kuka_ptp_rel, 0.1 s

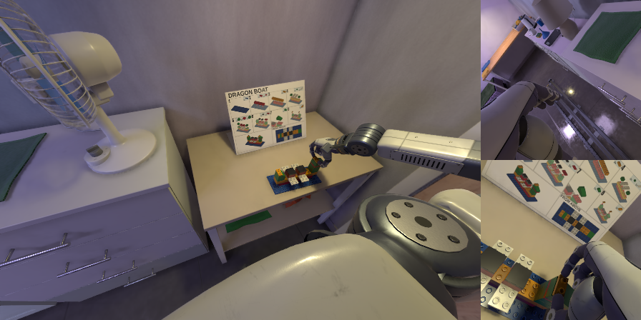R joints 76 115 -98 124 59 -38 40, 348 -522 110, 0 0 -100, 97 -26 0, 16, tips 17 25 107, 18 67 108, 7 45 63, -10 42 56, -22 42 51. L joints -4 143 56 115 124 -116 112, 323 242 522, -5 4 -100, -45 -89 -2, 96, tips 15 12 123, 21 -106 124, 4 -106 125, -13 -107 122, -28 -104 102. Torso joints 630. Base. Head -29 48. Camera 119 -39 600, 58 -33 -74, -49 -87 0

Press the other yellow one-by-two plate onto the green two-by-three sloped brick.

R: PTP_REL {A1 -0.10, A2 0.14, A3 -0.19, A4 -0.12, A5 0.00, A6 0.35, A7 -0.17}
R: GRIP(0.7)
L: PTP_REL {A1 -0.01, A2 0.05, A3 0.01, A4 -0.02, A5 0.02, A6 0.01, A7 0.01}
